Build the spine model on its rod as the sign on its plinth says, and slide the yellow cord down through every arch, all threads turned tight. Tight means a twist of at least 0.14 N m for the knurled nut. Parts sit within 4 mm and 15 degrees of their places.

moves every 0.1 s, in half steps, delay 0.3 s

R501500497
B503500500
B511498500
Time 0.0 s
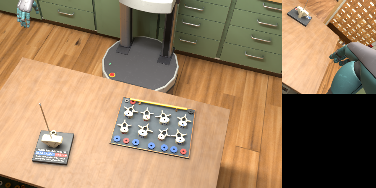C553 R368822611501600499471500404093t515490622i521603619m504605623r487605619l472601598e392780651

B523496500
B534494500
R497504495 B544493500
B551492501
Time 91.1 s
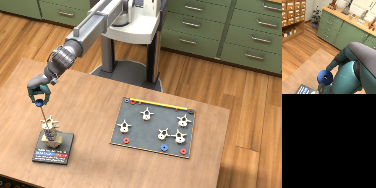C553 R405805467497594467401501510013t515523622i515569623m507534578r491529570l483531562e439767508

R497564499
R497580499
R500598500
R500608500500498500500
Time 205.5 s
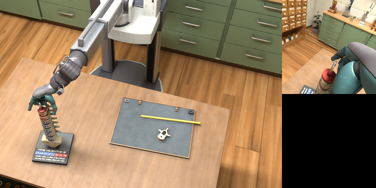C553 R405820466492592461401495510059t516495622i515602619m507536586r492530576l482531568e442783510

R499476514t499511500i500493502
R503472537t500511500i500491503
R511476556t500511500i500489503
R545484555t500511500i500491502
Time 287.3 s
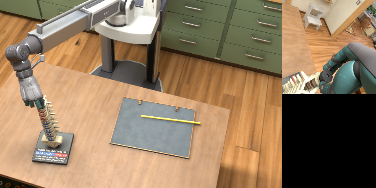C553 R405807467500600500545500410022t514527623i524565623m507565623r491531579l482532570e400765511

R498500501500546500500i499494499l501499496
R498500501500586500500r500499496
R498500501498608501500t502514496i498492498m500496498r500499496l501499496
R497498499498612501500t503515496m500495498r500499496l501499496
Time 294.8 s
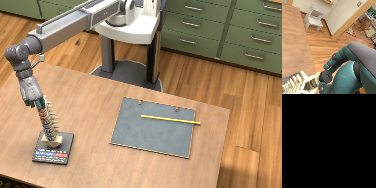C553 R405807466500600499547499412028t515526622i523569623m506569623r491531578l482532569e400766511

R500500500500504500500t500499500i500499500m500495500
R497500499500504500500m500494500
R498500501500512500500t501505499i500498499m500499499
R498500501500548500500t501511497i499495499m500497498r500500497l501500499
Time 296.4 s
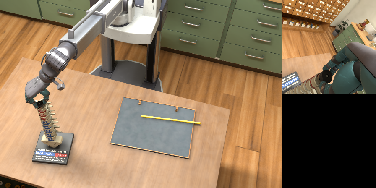C553 R405808467501600499405500470020t514528622i523563623m506562623r492529570l484530560e435766502

hold
Rt503512497i499493499m500494498r500500498
R498498501500498500500t501504499i500498499m500498499r500500501
R498498501500488500500t500499500i500501500m500501500
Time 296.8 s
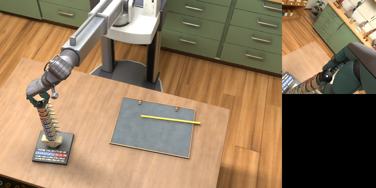C553 R405808467500600500400500499020t513528622i524563623m506562623r492528566l483531557e438766494

R499498498502452499500
R499500498502414499500t500499500i500501500m500501500
R498500501499392498500i500501500m500501500
R498500501499388498500t500497500i500503500m500503500
R497500499499388498500t500496500i500504500m500503500
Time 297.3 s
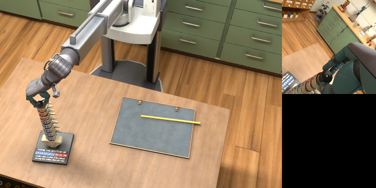C553 R405807467500600500401500485023t514526622i524564623m506564623r492528567l483531557e437766497

R499502498499388498500t500498500i499503500
R499500498499388498500t500501500i500503500m500503500r500500503l500500502
R497500499499386498500t501503500r500501506l499501505
R497500499499386498500i500501500l499500505
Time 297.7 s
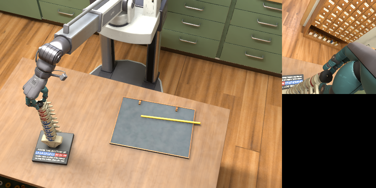C553 R405807467500600501441501419028t514524622i524567623m506567623r492528567l483531557e426766513

R499500498499394498500r499502507l499500509
R499500498499432498500r499502506l500501509
R497500499499472498500l500501506
R498502501501494497500m500499499
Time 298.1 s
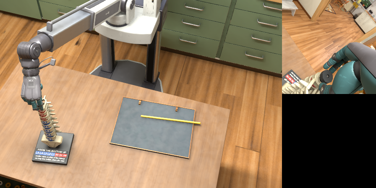C553 R405807467499600501517501402029t514525622i524570623m506570624r492529572l483531561e407766514

Rl500500501
Rt500503500i500494500m500497500r500501500l500501502
R500500500500502500500t500506500i500491499m500495500
R500500500500504500500i500491499
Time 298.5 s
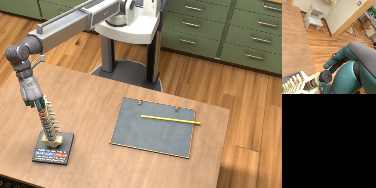C553 R405807466500600500547500411029t515525622i524570623m506570623r491531578l482532569e400765510

R500500500500504500500t501500500i500498500m500495500l500500501
R499500498500504500500t501500499m500495500
R499500498500504500500t501503499i499498500m500499500
R498500501500512500500t501510498i499495499m500498499r500499498l500500499
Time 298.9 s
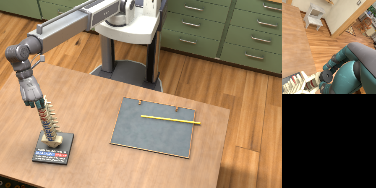C553 R405807467500600500545500411022t514527623i524564623m506565623r491532579l482533570e400766511

R498500501500548500500t501515496i499493499m500497498r500499496l501499496
R498500501500586500500m500495498l502499496
R498498501498606501500t502514496i499492498m500495498r500499496l502499496
R497498499498610501500t504515495i499491498m500494497r500499496l502500496
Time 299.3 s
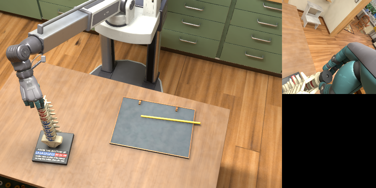C553 R405807466500600500541500409022t514527622i524564623m506564623r491532579l482532570e401766511

R497498499498610501500t505516495m499493497r500499496l501499496
R498498501499612503500t506517495i498491498m499492497r500499496l501499496
R498496501499612503500t508517495m499491497r500499496l500499496
R497496499499612503500t510516495i497491498m500493497r500499496
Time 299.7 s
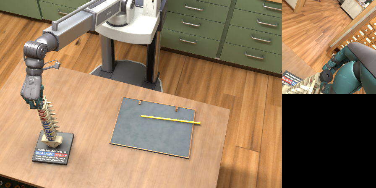C553 R405808467501600500474501403020t512529622i524563623m507564623r491530574l483531565e417766516

R497496499501612502500t512516495r500499496l500500498
R497498502501604502500t512516495m500491496r500499496l500501498
R498498501499568503500
Rt515517495i498491498m500494498r500500496l500501498
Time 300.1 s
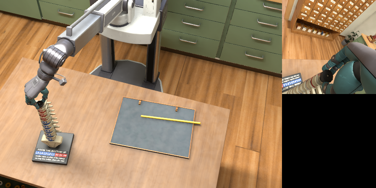C553 R405808467501600500413500451018t509530622i525562623m506564623r492529570l484530560e433766506

R500500500502488499500
R499500498501484497500
R499500498r500500497
R499500498
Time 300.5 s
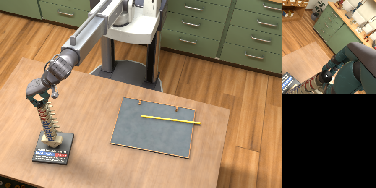C553 R405808467499600499400499499017t507530621i524562623m506561622r492528567l483531557e438766495

hold
R499500498500500500500t509510497i498494499m500497499r500500499
R502500495500498500500t502502500i500499500m500499500r500500501
R502500495502482499500t500499500i500501500m500501500
R502500495502444499500
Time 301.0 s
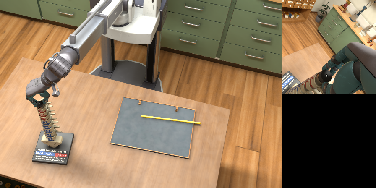C553 R405808467500600499400500492017t509530622i525562623m506561622r492528564l483531556e437766497

R502502495502412499500t501499500i500501500m500501500
R500502496500398500500i500501500
R501500497498412501500t500496499i500504500m500503499
R499498498497450499500t503496500i499506500m500505500r500500503l500500502
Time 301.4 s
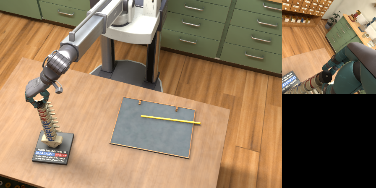C553 R405808467500600500406500466021t508528622i525564623m506564623r492528565l483531556e436766500

Rt505497500i499504500m500506500l500500508
Rt505501500m500504500r500502508l499501511
R498500501500500500500m500501500r500502507l499500506
R498500501t502505500i500495500m500497500r499503508l499501509
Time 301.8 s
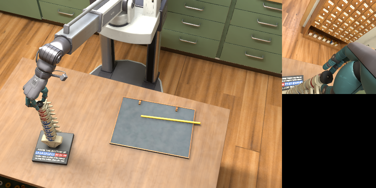C553 R405807466500600500433500425029t510524622i525568623m506568622r492528567l483531557e428766511

Rt501506500i500493499m500496500l500501506
Rt501502500i500493499m500496500
Rt501499500i500494499m500496500r500500501
Ri500501500m500496500
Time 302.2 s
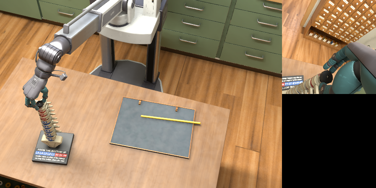C553 R405807466500600500433500425027t514526622i524567623m506569623r492531576l482531568e428766512

Rm500496500
Rt500502500i499501500m500501500
Rt501511497i499496499m500497498r500499498l501500499
Rt502519494i498491498m500492497r500499496l501499496
Rt502520493i499490498m500490496l502499496
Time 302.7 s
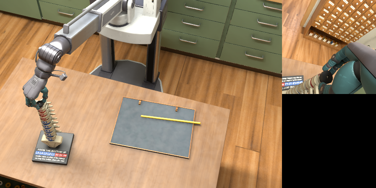C553 R405807466500600500433500425024t515525622i524564623m506564623r491532579l482532570e428766512

Rr500499496l502499496
Rt502520493m499490496r500499496l502500496
Ri498490497r500499496l501499496
Rt502521493r500499496l501499496
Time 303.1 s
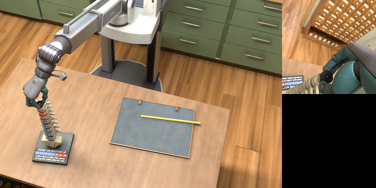C553 R405808466500600500433500425020t515528622i524562623m507564622r491531576l483531567e428766512

R499500498500506500500r500499496l500499496
R498500501500520500500t502522492m500490496r500499496
R498500501500532500500m500489496r500499496l500500498
R498500501500538500500t503523492r500499496l500501498
